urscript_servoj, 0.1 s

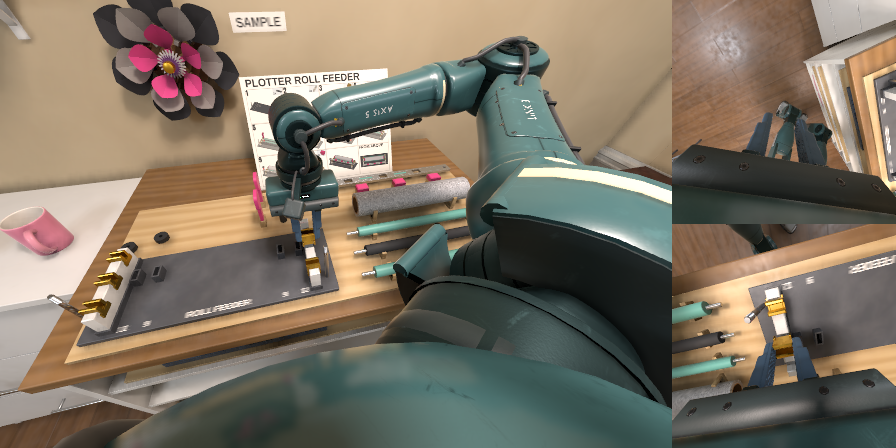R joints 113 64 -111 129 -82 84 94, 350 -243 955, 0 0 -100, 52 85 0, 24. L joints 103 79 -79 124 -74 108 68, 331 331 1051, 0 0 -100, 34 -94 0, 32. Torso joints 365. Base. Head -45 45. Camera 87 -57 1295, 50 -50 -71, -71 -71 0
servoj([1.9728, 1.1117, -1.9390, 2.2432, -1.4344, 1.4588, 1.6369]) # right
rq_move(199) # right
servoj([1.7922, 1.3746, -1.3729, 2.1676, -1.2940, 1.8836, 1.1921]) # left
rq_move(180) # left
set_torso([0.365])
set_base([0.000, 0.000, 0.0000])
set_head([-0.7853, 0.7868])

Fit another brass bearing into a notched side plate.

servoj([1.9708, 1.1091, -1.9405, 2.2430, -1.4410, 1.4574, 1.6389]) # right
rq_move(254) # right
set_base([0.000, 0.000, 0.0001])
set_head([-0.7828, 0.7868])
